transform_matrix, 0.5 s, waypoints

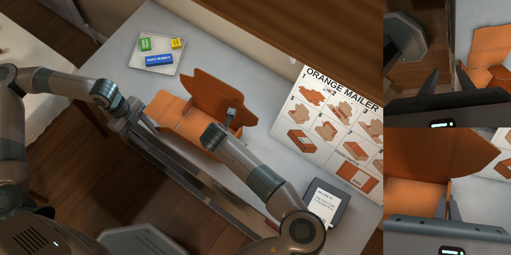R 651 -100 34, 37 0 -93, 3 -100 1, 8. L 492 145 33, 2 -47 -88, 100 3 0, 55. Base. Camera 263 -349 1263, 26 30 -92, 60 -80 -9
right matrix: 0.929 0.029 0.369 0.651 0.030 -1.000 0.003 -0.100 0.369 0.009 -0.929 0.034; gripper: 0.008
left matrix: -0.027 1.000 0.015 0.492 0.882 0.031 -0.469 0.145 -0.470 0.001 -0.883 0.033; gripper: 0.055
base: 0.000 0.000 0.000

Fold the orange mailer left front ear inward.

right matrix: 0.926 0.029 0.375 0.652 0.033 -0.999 -0.005 -0.100 0.375 0.017 -0.927 0.033; gripper: 0.006
left matrix: -0.029 0.999 0.018 0.554 0.876 0.034 -0.481 0.143 -0.481 0.002 -0.877 0.033
